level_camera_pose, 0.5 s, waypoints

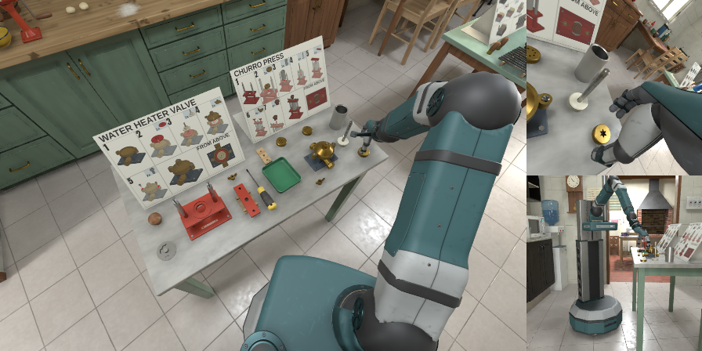R 378 743 569, 0 100 -1, 32 1 95, 63, tips 15 8 124, 24 86 125, 6 85 125. Base. Head 19 60. Camera 1643, 0 87 50, 100 0 0
R595686392500600499532501595063t500500500i500500500m500500500 B500500500 E500500

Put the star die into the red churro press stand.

R604692399500600500536500593062
